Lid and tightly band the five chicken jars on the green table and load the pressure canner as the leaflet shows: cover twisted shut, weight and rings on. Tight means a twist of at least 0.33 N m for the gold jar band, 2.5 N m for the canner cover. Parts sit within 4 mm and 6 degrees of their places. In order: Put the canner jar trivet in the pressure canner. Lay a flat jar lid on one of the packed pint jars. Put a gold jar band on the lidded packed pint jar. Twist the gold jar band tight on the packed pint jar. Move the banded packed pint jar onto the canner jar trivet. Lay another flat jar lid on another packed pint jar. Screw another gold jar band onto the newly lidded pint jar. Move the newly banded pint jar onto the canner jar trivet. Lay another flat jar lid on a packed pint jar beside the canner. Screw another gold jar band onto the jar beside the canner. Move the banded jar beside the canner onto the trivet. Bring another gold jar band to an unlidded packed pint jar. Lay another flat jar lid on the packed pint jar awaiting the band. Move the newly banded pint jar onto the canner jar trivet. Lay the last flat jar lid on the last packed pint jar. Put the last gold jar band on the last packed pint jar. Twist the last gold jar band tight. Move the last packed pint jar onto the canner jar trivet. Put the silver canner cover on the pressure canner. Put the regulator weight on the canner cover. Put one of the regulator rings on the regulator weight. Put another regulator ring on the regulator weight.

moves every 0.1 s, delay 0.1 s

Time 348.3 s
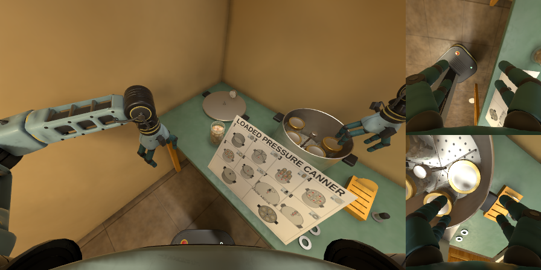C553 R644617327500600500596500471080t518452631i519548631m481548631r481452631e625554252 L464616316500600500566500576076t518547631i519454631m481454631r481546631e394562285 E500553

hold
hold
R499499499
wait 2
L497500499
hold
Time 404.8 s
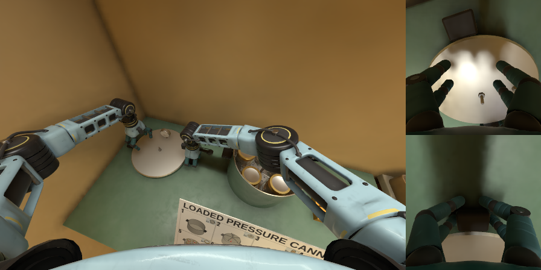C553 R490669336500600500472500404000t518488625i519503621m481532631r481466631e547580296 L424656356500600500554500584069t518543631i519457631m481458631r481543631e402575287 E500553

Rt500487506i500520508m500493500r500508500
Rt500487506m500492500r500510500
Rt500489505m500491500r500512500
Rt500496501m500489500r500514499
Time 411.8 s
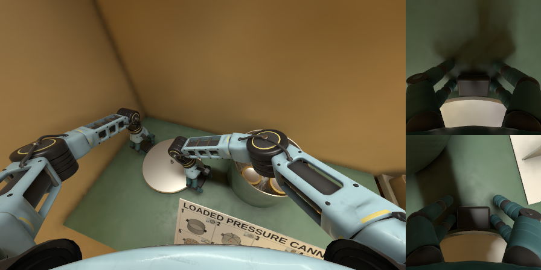C553 R500667308538589475445500417061t518461631i519538631m481537631r481461631e542581294 L424669357500600500555500584061t518539631i519461631m481462631r481538631e410581289 E500553

Rt500509500i500492500m500493500r500509500 Lt500489498i500517497m500517497r500483497
Rt500503499i500493499m500491499r500507499 Lt500495500i500505500m500500499r500501500
Rt500508498i500483496m500478495r500520496 Lt500495501i500505500m500499500r500501500
Rt500516495i500471490m500465488r500533489 Lt500496501i500501501
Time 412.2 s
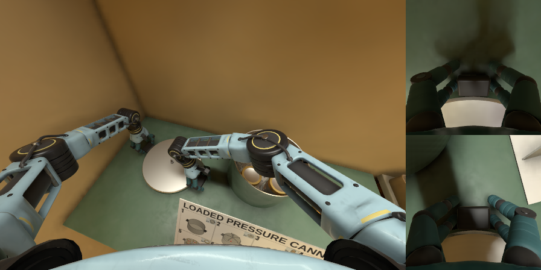C553 R500667308538589475445500416038t518472630i519526630m481534631r481467631e542581294 L424669357500600500554500584041t518529631i519472631m481465631r481536631e410581289 E500553

Rt500517494i500472488m500462486r500536487 Lt500493499i500513497m500514498r500485498
Rt500510496i500484493m500464487r500534488 Lt500484495i500526491m500529493r500471493
Rt500490504i500519507m500492500r500507500 Lt500479492i500534484m500539486r500460486
Ri500524510m500491500r500508500 Lt500487495i500521490m500533489r500466489
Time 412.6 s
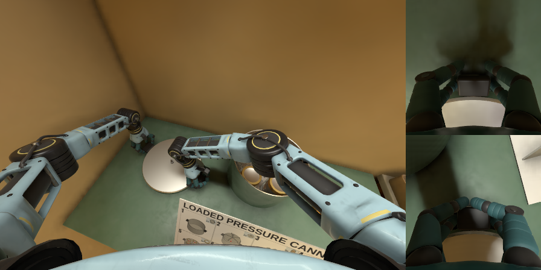C553 R500667308538589475445500416004t518485626i519505623m481534631r481467631e542581294 L424669357500600500555500584003t518514627i519494624m481468631r481534631e410581289 E500553

Rm500489500r500510500 Lt500512504i500480507m500507500r500491500
Rm500487499r500512500 Lm500508500r500489500
Rm500485499r500513499 Li500477508m500510500r500488500
Rm500484497r500515498 Lm500512499r500486498
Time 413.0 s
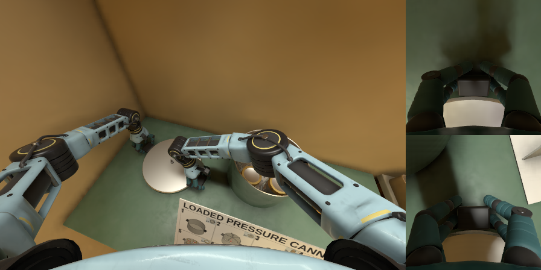C553 R500667308538589475445500416035t518475631i519525631m481534632r481467632e542581294 L424669358500600500554500584030t518524631i519479630m481467632r481534632e410581289 E500553

Rm500482497r500516497 Lm500514499r500484498
Rm500481496r500517497 Lm500515498r500483497
Rm500479496r500519497 Lm500516497r500481497
R502497499m500478495r500520496 L502496499m500517497r500480496
R503490499m500477495r500521496 L503490499m500519496r500478495
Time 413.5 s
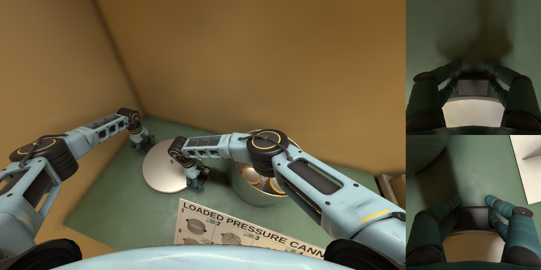C553 R501666308538589475445500416035t518475631i519525631m481534632r481467632e542581294 L424668357500600500554500584035t518526631i519474631m481467632r481534632e410581289 E500553

R505480498m500475494r500522495 L505480498m500520496r500477495
R508469497m500474494r500524495 L508467497m500521495r500476494
R512459496m500473493r500525494 L512457496m500523494r500475493
R517452496m500472492r500526493 L516450495m500524494r500473493
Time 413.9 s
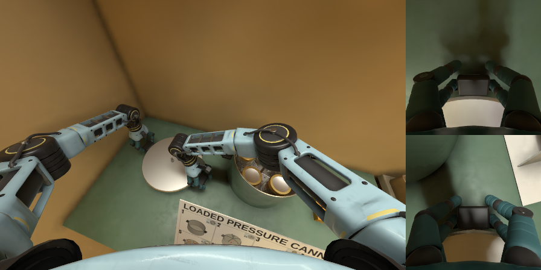C553 R503658307538589475445500416035t518475631i519525631m481533632r481467632e548576297 L426660356500600500555500584035t518526631i519474631m481467632r481533632e405577287 E500553

R520447496m500471491r500528492 L520446496m500525493r500472492
R523445496m500470491r500529492 L523444495m500526493r500471492
R525444495m500469490r500530491 L525443495m500527492r500470491
R527444494m500468490r500531490 L527443494m500529491r500469490
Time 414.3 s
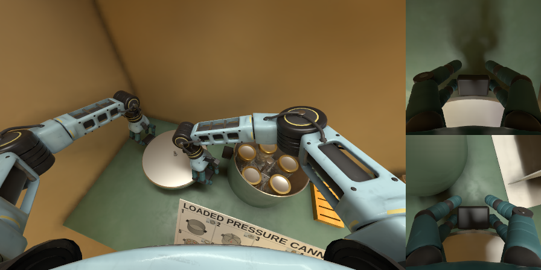C553 R511638305537590476445500416035t518475631i519525631m481533632r481467632e560566301 L434640355500600501554500584035t518526631i519474631m481467632r481533632e401571287 E500553

R530447493m500467489r500532489e533467503 L530445493r500468489
R534450493499500499500m500466488r500533488e536471499 L534449493m500531490r500467489
R539456494499499499500m500465487r500534487e537468497 L538455491m500532489r500466488
R545462494m500464487r500535487e540466492 L542460489499499500500m500533488r500465487e510492508
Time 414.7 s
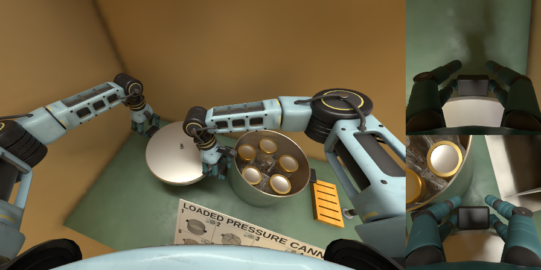C553 R522622304538589476446500416035t518475631i519525631m481533632r481467632e573556301 L446625353500600501554500584035t518526631i519474631m481467632r481533632e401565289 E500553

R552471497499496499500m500463486r500536487e545471487 L545469484499496500500m500534488r500464486e514490512
R560478501499492499500m500462485r500538486e549479482 L548477479499492500500m500535487r500463486e514494510
R567486507499487500500m500461484r500539485e552486477 L548485470500487500500m500536486r500462485e511495508
R572492514500482499500 L548491462500482499500m500537485r500461484e510501506
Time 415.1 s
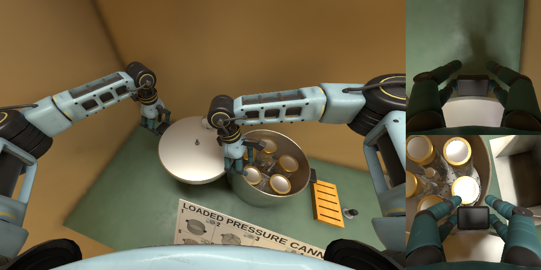C553 R543615305540589480455500411035t518475631i519526631m481533632r481467632e589547295 L461617345499600501544500590035t518526631i519474631m481467632r481533632e405563292 E500553

R573495522500477499500m500460484r500540484 L547494454500477499500m500538485r500460484
R572496527500474499500m500459483r500541483 L548496448499474499500m500539484
R569497531500472499500 L550497445499472499500m500540484r500459483
R566498533501471499500m500458483r500542483 L554498443499472499500r500458483
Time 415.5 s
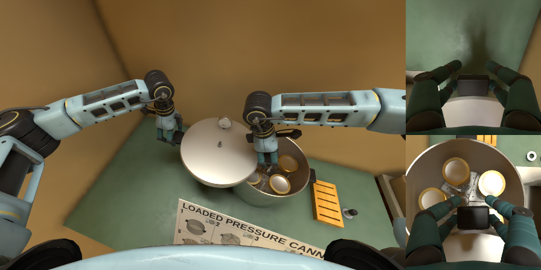C553 R568615315544589492484499401035t518474631i519526631m481532632r481467632e606545284 L478617329499600501515499599035t518526631i519474631m481467632r481533632e408564294 E500553

R562498534501470499500m500457482r500543482 L558498442499471499500m500541483
R558497534501470500500r500544482 L562498441499471499500m500542483r500457482
R554497533501470500500m500456482 L565497442500471498500m500543483
R549497532501471499500 L567497444500472498500m500544482r500456481
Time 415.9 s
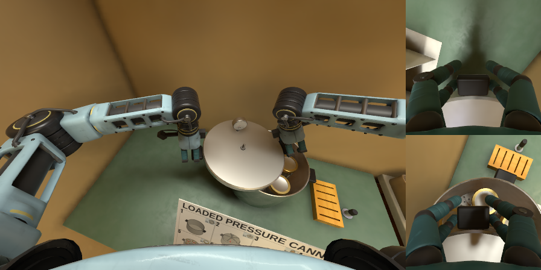C553 R585615326544590506515499401035t518474631i519526631m481532632r481467632e616546272 L495617311499600500484499599035t518526631i519474631m481467632r481533632e421568299 E500553

R542497529501473499500 L566498448500474498500
R535497526501475499500 L562498453499476499500
R527496521501479500500 L553497462500480499500
R520496515501483500500 L542497470500484498500
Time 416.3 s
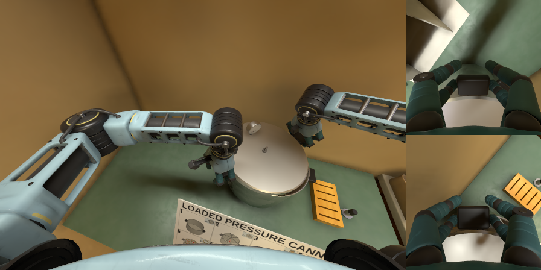C553 R600616336540589520546500411035t518474631i519526631m481532632r481467632e620548264 L519617294499600500454499589035t518526631i519474631m481467632r481533632e441570302 E500553

R512496509501489500500 L528497480500490498500
hold
L504498495500498499500
R499497500
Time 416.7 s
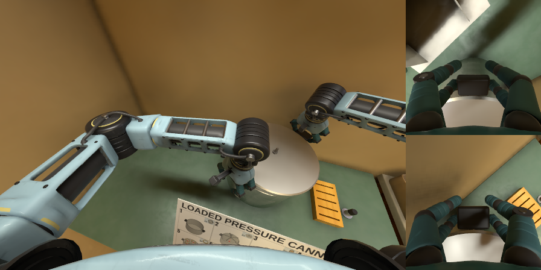C553 R602615338539589523552500415035t518474631i519526631m481532632r481467632e621548262 L524617291499600500448500585035t518526631i519474631m481467632r481533632e449571301 E500553

hold
hold
R498499499 L498499498
R497501499 L497502499
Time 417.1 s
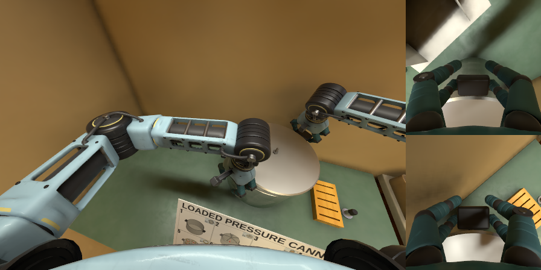C553 R602615338539589524552500415035t518474631i519526631m481532632r481467632e621548262 L524617290500600500447500585035t518526631i519474631m481467632r481533632e449571301 E500553

R496506499 L496507499
R496510499 L495511499
R497513498 L496513498
R498514498 L498514498
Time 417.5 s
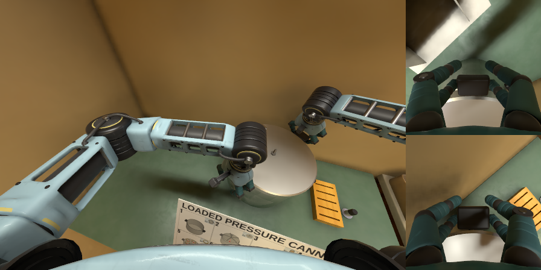C553 R601620338539589523552500415035t518474631i519526631m481532632r481467632e620549263 L524622291500600499447500585035t518526631i519474631m481467632r481533632e448573300 E500553

R498513498 L498513498
R499511498 L499511498
R498507498 L498508498
R498504499 L498505498
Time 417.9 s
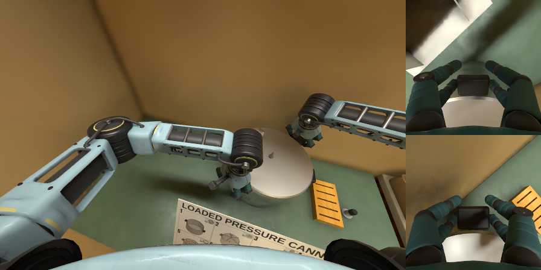C553 R601624338539589524552500415035t518474631i519526631m481533632r481467632e620550265 L523626291500600500447500585035t518526631i519474631m481467632r481533632e448575300 E500553

hold
hold
L499501499
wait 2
R501503496500502500500 L497502502500503500500
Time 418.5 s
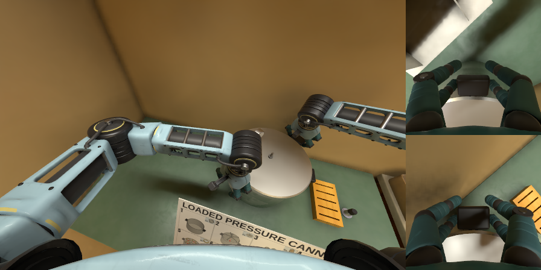C553 R601624339538589524552500415035t518474631i519526631m481532632r481467632e620550265 L524626291500600500447500585035t518526631i519474631m481467632r481533632e448575301 E500553

R503504492500505500500 L495502506500506500500
R507504485500510500500 L491503514500510500500
R510505478499515500500 L488503521500515500500
R511505473499518500500 L487503527500518500500
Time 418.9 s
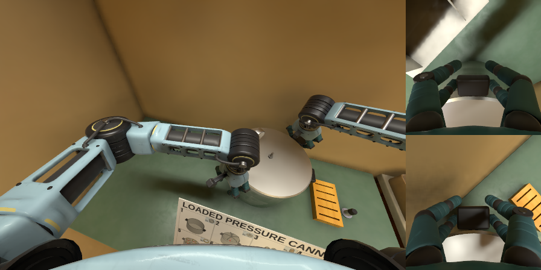C552 R603624336540589522546501411035t518474631i519526631m481532632r481467632e621551264 L522626294501600500454500589035t518526631i519474631m481467632r481532632e445574301 E500553

R510505471499520499500 L488503529500520501500
R509504470499520499500 L489503530500520501500
R507504469499520499500 L491503531500520501500
R506505468499521500500 L493503532500520501500
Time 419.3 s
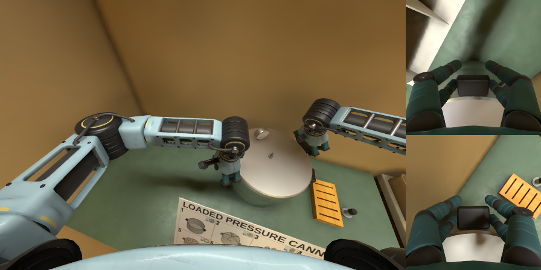C552 R607624326544589510522500402035t518474631i519526631m481532632r481467632e623552260 L518626306501600500478500598035t518526631i519474631m481467632r481532632e442572302 E500553

R504505468499521500500 L495503532500521501500
R502505467499521500500 L497503532500521500500
R500504467499520500500 L499503532500521500500
R498504467499520500500 L501503532500520500500r500456482
